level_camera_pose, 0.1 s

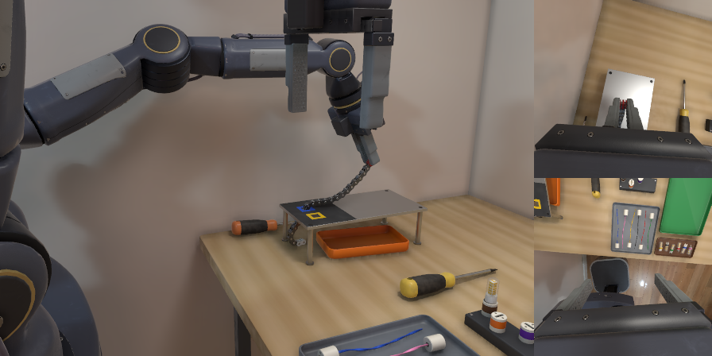R 65 68 482, 0 100 0, 51 0 -86, 110. L 212 235 940, 40 90 16, 46 -5 -89, 11. Camera 410, 0 28 96, 100 1 0
R516517371500600500551500414110 L553559485540590516546495411011

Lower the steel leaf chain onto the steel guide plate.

L556567486543589516546494411000
